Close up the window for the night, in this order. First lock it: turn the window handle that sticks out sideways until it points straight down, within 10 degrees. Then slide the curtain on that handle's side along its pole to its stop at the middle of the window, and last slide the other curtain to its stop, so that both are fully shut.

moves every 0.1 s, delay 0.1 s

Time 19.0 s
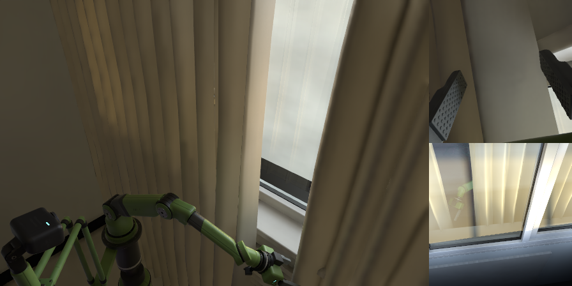C531 R569716393578562512486500599080

R501499500500500500460
R501499500500500500490
R501499500500501500490
R501499500500501500490
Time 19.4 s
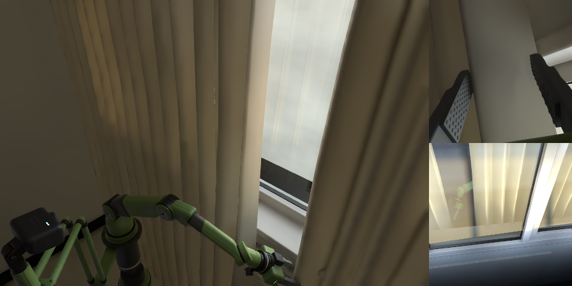C531 R569716393578562513484500599065

hold
hold
R501499501
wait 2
R496499504499500501500
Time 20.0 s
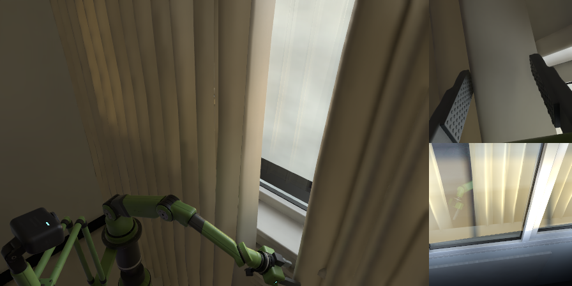C531 R569716393578562513484500599064

R491499507499497501500
R488499509499496502500
R489499509500497502460
R490499508499497502460
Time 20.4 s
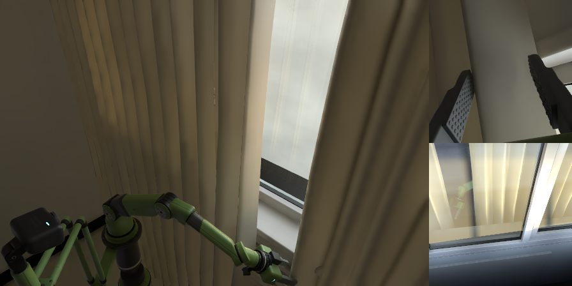C531 R566716395576563516480500598060

R490499508499497501490
R489498507499496501490
R490498507499497502490
R490498507499497502490
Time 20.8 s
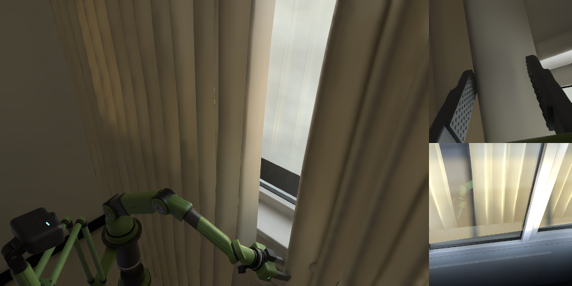C531 R562716399574564520474500597055

R489498507499496501490
R488498507499496501490
R488498507499496502490
R488498507499495502490
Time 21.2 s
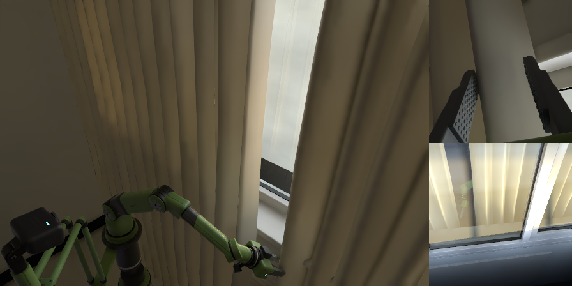C531 R558716402571566525468500595050

R487498507499495501490
R486497508499495501490
R486497508499495502490
R484497509498493502490
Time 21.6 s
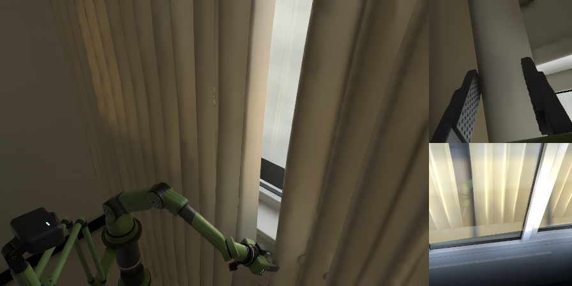C531 R553717406567568530459500591045

R482497510498492502490
R479497512498490503490
R477497514498488503490
R474498516498486503490
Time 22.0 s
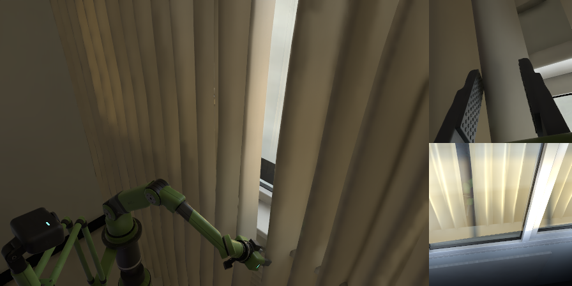C531 R546717411560571537449500586040

R474498516498486502490
R476498515498487502490
R480498511498489502490
R486498507498492501490
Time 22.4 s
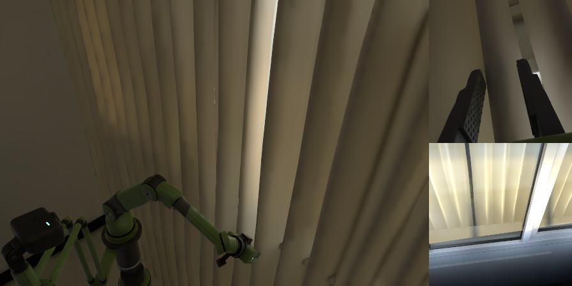C531 R537717418550574545433500575036

R490498504498494501490
hold
R496498499
hold
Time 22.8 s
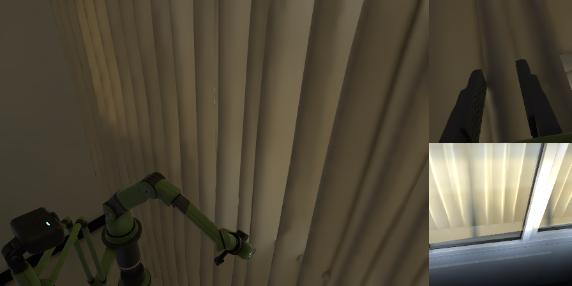C531 R534717421545576547428500569034

hold
R497498498501499499510
R497498496501499499508
R495498495500499500500
R495501495
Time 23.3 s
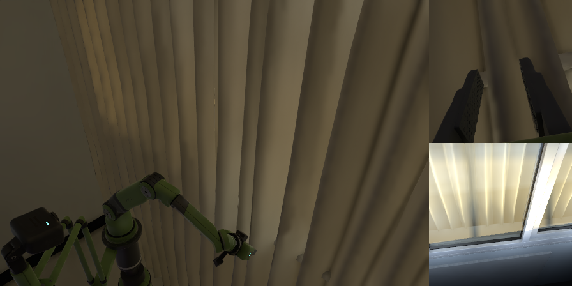C531 R533716420545575548427500569044

R490501490
R485501485500501500518
R479499480500504500500
R476497479500508500539
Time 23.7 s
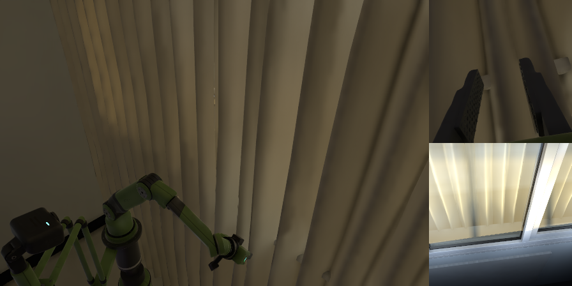C531 R528716415545575547428500569042

R476495480500513501500
R477495484499515501540
R479495486499515501500
R482495488500513501519
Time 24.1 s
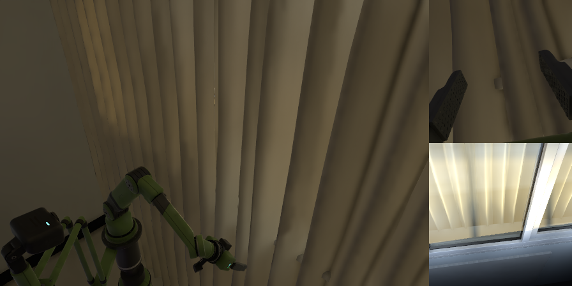C531 R519714408553576538441500581092

R486496490500510501500
R491497493500507501500
R496499497
R498500499500501500500
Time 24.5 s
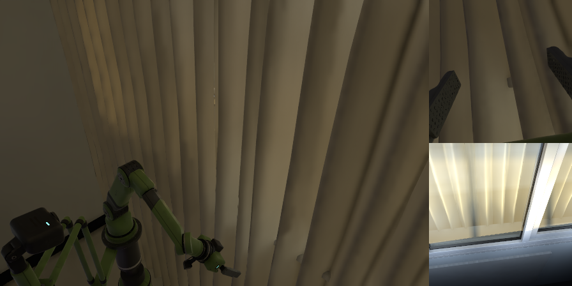C531 R514712404556577531452500588104

hold
R500500500
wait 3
R500501500
hold
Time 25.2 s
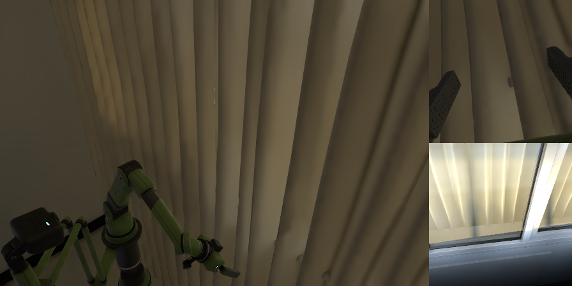C531 R513712404556577531452500588104

hold
hold
hold
hold
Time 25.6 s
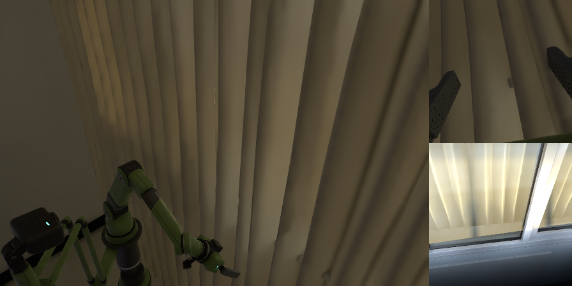C531 R513713404556576531452500588104

hold
hold
hold
hold
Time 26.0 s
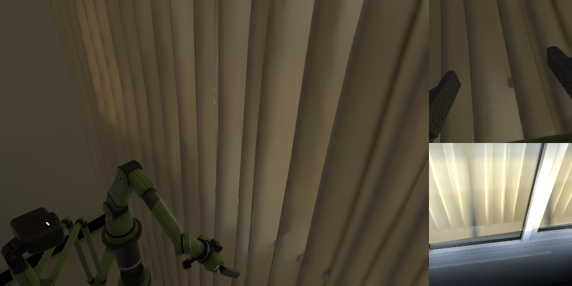C531 R513713404556577531452500588104

done
